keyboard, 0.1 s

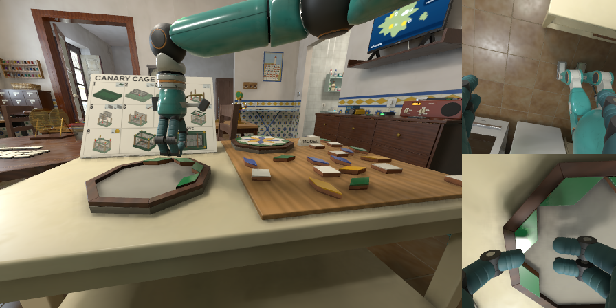R -132 111 391, -1 100 1, -3 1 -100, 27, tips 0 -23 130, 12 21 131, -12 21 131. L -401 -113 -21, 1 100 0, 95 -1 32, 126, tips 0 75 145, 12 -74 147, -12 -74 147. Base. Head -19 16. Camera 155, 0 27 96, 100 0 0

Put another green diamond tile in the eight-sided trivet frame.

R> d21 s6
